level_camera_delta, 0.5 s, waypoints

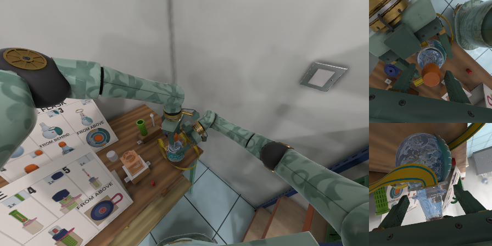R -47 487 343, -82 41 -39, 43 0 -90, 88. L -44 430 345, -1 100 -1, -33 -2 -94, 57. Base. Camera 1392, 0 71 71, 100 0 0

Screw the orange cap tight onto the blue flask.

R500500500501500500500 L497502500501501500500
